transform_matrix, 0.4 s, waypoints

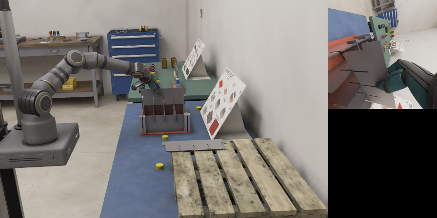R 565 439 942, 56 2 -83, 11 99 9, 0, tips 12 32 104, 19 42 105, 5 44 105. Base. Camera 524 -1313 1444, 3 95 -32, 100 -5 -3
matrix: -0.819 0.110 0.563 0.565 0.145 0.989 0.016 0.439 -0.555 0.095 -0.827 0.942; gripper: 0.000; thumb: 0.012 0.032 0.104; index: 0.019 0.042 0.105; middle: 0.005 0.044 0.105
base: 0.000 0.000 0.000

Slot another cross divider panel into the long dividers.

matrix: -0.819 0.110 0.563 0.565 0.144 0.989 0.017 0.439 -0.555 0.095 -0.826 0.902; thumb: 0.016 0.052 0.096; index: 0.018 0.036 0.103; middle: 0.004 0.035 0.100
